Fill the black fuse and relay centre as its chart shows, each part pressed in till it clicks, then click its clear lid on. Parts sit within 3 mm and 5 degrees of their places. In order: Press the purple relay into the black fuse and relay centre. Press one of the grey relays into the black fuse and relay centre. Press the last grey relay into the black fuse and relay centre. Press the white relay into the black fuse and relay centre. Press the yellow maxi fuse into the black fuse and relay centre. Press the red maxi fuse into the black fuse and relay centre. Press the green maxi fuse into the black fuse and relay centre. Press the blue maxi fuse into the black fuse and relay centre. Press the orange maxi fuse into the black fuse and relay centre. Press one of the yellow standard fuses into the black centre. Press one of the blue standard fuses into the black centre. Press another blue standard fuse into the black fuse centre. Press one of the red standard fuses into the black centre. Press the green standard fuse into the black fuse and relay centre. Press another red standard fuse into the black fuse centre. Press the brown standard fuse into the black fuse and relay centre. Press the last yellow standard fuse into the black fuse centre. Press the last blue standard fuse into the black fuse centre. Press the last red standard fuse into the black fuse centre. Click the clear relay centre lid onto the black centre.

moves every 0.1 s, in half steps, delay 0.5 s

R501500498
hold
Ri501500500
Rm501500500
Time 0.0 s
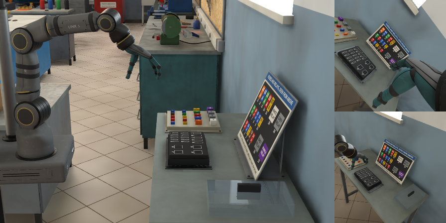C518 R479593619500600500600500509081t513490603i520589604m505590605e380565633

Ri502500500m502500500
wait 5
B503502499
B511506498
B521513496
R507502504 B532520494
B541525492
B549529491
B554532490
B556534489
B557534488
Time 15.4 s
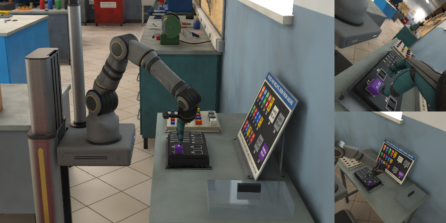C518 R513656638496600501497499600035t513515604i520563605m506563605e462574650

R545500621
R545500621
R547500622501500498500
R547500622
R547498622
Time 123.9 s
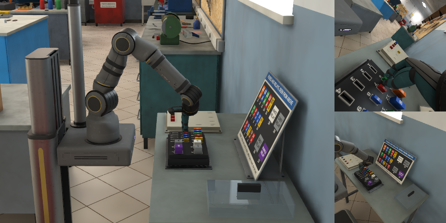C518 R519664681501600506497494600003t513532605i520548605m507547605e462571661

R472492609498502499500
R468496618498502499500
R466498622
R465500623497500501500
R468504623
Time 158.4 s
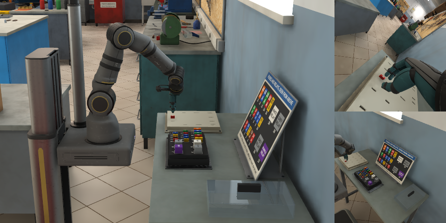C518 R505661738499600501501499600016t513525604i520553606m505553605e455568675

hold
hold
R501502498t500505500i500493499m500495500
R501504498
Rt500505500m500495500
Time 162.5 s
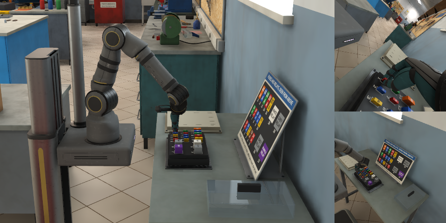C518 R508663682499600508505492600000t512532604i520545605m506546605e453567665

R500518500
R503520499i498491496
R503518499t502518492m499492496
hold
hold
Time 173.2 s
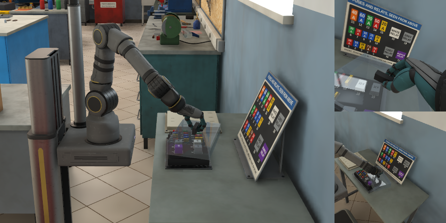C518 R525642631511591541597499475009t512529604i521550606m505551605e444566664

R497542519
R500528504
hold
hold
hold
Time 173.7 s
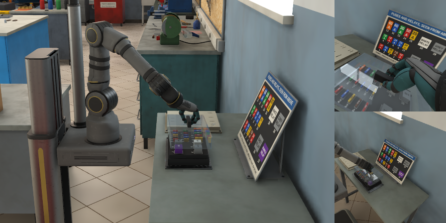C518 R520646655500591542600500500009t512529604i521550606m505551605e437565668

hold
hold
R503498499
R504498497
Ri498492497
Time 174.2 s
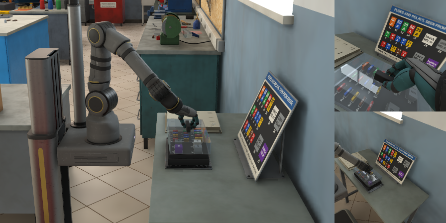C518 R520650656500590543600500500009t512529604i521550606m505551605e439565667

hold
hold
R498502499499506497500
R497506501501512494500
R496512500
R497516501
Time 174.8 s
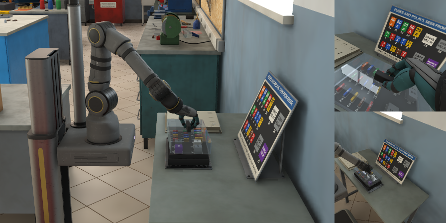C518 R520650656500590543600500500009t512529604i520550606m505551605e439565667

R500516500500502500500
R500516500
R501514498
R501512498
hold
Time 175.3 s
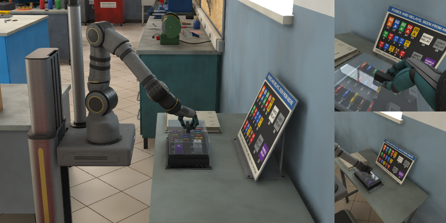C518 R520651656504590543600497495009t512529604i520550606m505551605e438565668

hold
hold
R501504498t503517494i498490496m499491496
R501508498t505529486i497484493m499485493
R501512498t506536479i496480490m499481490
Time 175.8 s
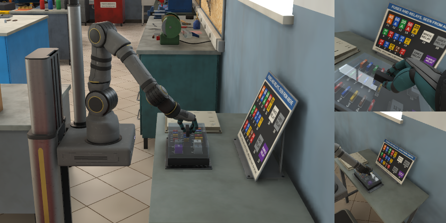C518 R519655656505590543600497495009t512529604i520550606m505551605e440565667

R501516498
R500520500t506536479
R501524498
R500524500i495482491m499482490
hold
hold
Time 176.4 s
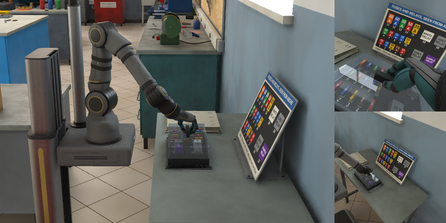C518 R520655656505590543600497495008t513529604i520549605m505550605e441565667

hold
R500514500
R500508500
R500500500
R500494500
R500492500
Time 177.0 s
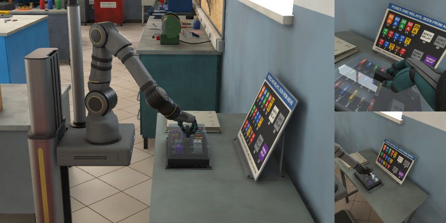C518 R520656656506590543600496495008t514529604i522549605m506549604e442565667

R500490500
hold
hold
R501492498
hold
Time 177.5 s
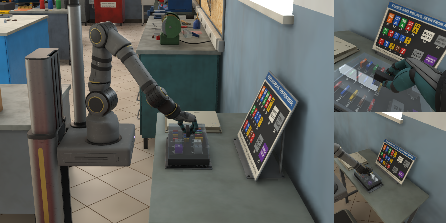C518 R520656656505590543600497495008t513529604i522549605m506550605e441565667

hold
R501496498t503520492i497490496m499490495
R501498498t500501500i500500501m500499500
R501500498t500499500i500501500m500501500
Rt500499500i500502500m500502500
R500500500t500499499i500502499m500502499
R500496500t500498499i500503499m500503499
R500484500t500492500i500508500m500508500
R500470500t500487500i499513500m500513500
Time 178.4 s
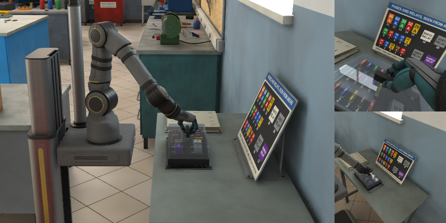C518 R520655656505590543600497494010t512527604i522550606m505551605e440565667

R498446499
R492424498i499507500
R471412499i499503500
R449410499
R431426499
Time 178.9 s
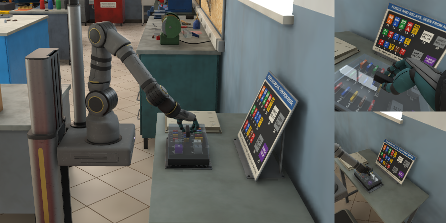C518 R520654656505590543600497494021t512522604i522556605m505557605e440565667

R425446498
R436468497
R452480498
R474490498
R489494499
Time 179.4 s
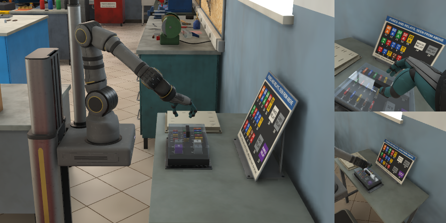C518 R514637656505590542600497494040t512513604i520565605m505566605e426565672

hold
hold
hold
hold
hold
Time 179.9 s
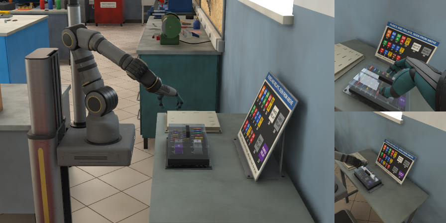C518 R502631656505590543600497494040t512513604i520565605m505566605e413569679

hold
hold
hold
hold
hold
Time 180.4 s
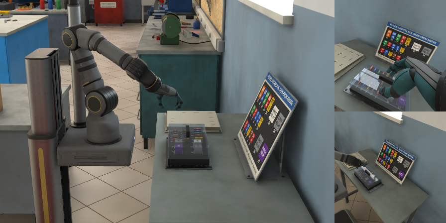C518 R502630656505590543600497494040t512513604i520565605m505566605e412570679

hold
hold
hold
hold
hold
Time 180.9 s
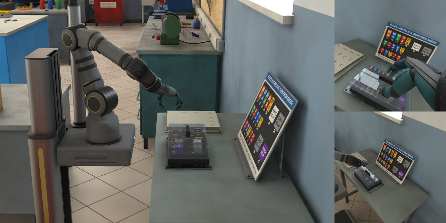C518 R502630656505590543600497494040t512513604i520565605m505566605e412570679

done
